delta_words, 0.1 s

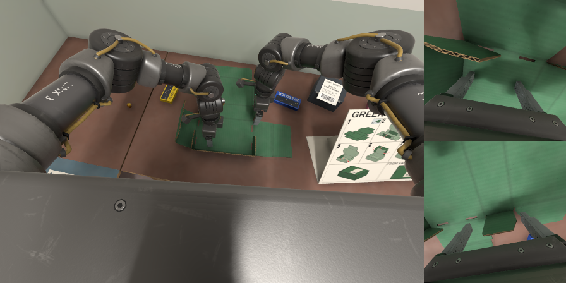R 180 696 452, 1 100 0, 11 0 99, 106. L -4 727 363, 2 100 0, 10 0 99, 88. Base. Camera 742, 0 91 41, 100 0 0

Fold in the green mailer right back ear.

R down 2 away 3 tipaway 0 L left 1 down 15 tipright 1 open 1
